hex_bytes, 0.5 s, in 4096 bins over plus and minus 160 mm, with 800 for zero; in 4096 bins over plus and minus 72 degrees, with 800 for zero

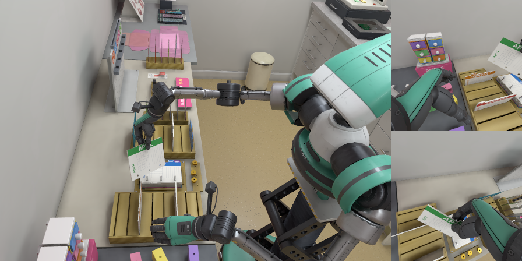R -113 791 809, 15 90 -41, -73 38 57, 0, tips 15 39 124, 24 52 125, 6 54 125, -10 43 56, -22 42 51. L 6 830 525, -10 83 55, 99 1 16, 96, tips 15 12 123, 21 -106 124, 4 -106 125, -13 -107 122, -28 -104 102. Base. Camera 1001, 6 65 75, 100 -9 0

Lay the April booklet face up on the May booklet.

41388071E9038C59EDFFF800800800800800800800800800800800800800800800800800800800800800000800800800800800800800800800800800800800800800800800800
